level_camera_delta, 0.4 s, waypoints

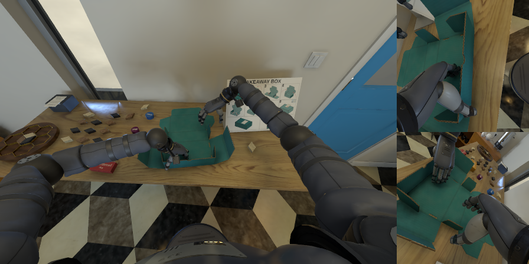R 70 490 498, 1 100 -3, -100 1 -9, 85, tips 15 -1 125, 20 99 126, 4 101 125, -13 99 121, -27 93 108. L -105 582 308, -23 96 -18, -73 -29 -62, 96, tips 16 7 123, 21 -106 124, 4 -107 125, -12 -107 122, -28 -104 102. Base. Head -6 49. Camera 616, 0 75 66, 100 0 0

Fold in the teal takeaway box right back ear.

R493554511500500500487t500506500i501495500m500492500r500490500l500493502 L497514497494500504500t500500500i500500500m502483497r500500500l500500500 B500500500
